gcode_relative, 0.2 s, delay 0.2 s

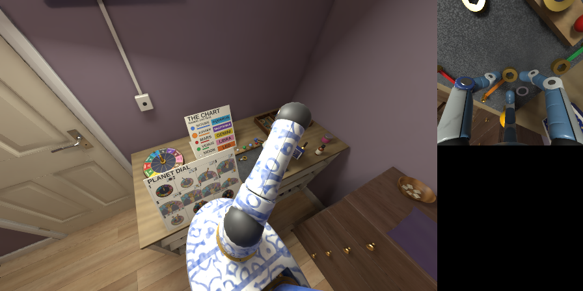R 337 -430 48, 0 0 -100, 5 -100 0, 38, tips 0 -26 146, 23 14 147, -24 14 147. Base. Camera 7 112 809, 56 -33 -76, -50 -87 0

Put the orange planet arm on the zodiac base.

G91 G1 X0.2 Y-0.1 Z-8.9 A0.0 B0.0 C0.0 S38.5
